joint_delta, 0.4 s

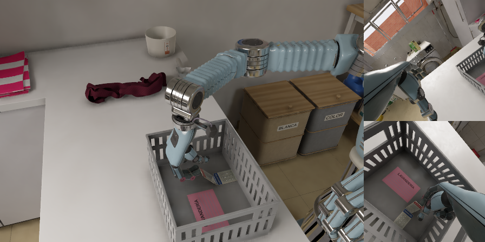R joints 88 42 -62 63 83 -100 34, 587 -135 889, -78 -8 -62, 62 1 -78, 25, tips 16 68 126, 25 109 127, 7 110 127, -9 63 72, -21 60 63. L joints 90 95 -34 120 87 -88 51, 495 246 1175, 0 0 -100, -100 0 0, 108, tips 16 -23 126, 25 -155 127, 6 -155 127, -11 -156 122, -28 -156 103. Torso joints 303. Camera 805 397 1523, -23 -73 -64, -95 30 0

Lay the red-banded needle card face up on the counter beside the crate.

R487515503540496507531501t500500501i500500500m500500500r500500500l501500500
